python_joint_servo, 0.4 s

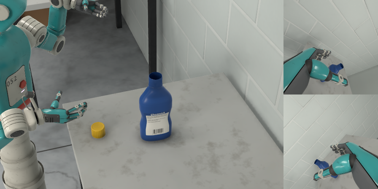R joints 47 44 -12 105 -82 53 -105, 398 -108 1138, -1 100 7, 98 3 -21, 63, tips 10 -8 81, 14 69 82, 3 70 83, -8 70 80, -19 69 68. L joints -15 38 96 144 92 -80 108, 205 309 1153, 83 -55 5, -54 -79 27, 63, tips 10 8 81, 14 -69 82, 3 -70 83, -8 -70 80, -19 -69 68. Torso joints 355. Camera 1043 -864 1930, -39 68 -63, 88 48 -2
right.servo_j([0.829, 0.775, -0.207, 1.826, -1.438, 0.926, -1.831])
right.gripper.move(0.063)
right.move_thumb(0.010, -0.008, 0.081)
right.move_index(0.014, 0.069, 0.082)
right.move_middle(0.003, 0.070, 0.083)
right.move_ring(-0.008, 0.070, 0.080)
right.move_little(-0.019, 0.069, 0.068)
left.servo_j([-0.267, 0.666, 1.669, 2.518, 1.605, -1.404, 1.879])
left.gripper.move(0.063)
left.move_thumb(0.010, 0.008, 0.081)
left.move_index(0.014, -0.069, 0.082)
left.move_middle(0.003, -0.070, 0.083)
left.move_ring(-0.008, -0.070, 0.080)
left.move_little(-0.019, -0.069, 0.068)
torso.move(0.355)

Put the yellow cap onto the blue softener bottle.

right.servo_j([0.852, 0.802, -0.214, 1.850, -1.428, 0.910, -1.808])
left.servo_j([-0.257, 0.676, 1.702, 2.514, 1.630, -1.412, 1.886])
torso.move(0.311)
